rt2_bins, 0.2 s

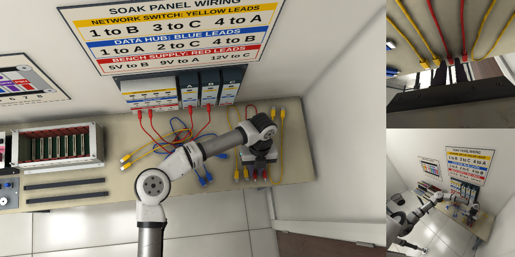R 581 -408 28, -48 8 -88, -17 -99 0, 19. Base. Camera 491 -165 1189, 24 -6 -97, -25 -97 0

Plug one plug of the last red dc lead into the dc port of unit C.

0 127 128 121 128 129 129 210 128 128 128
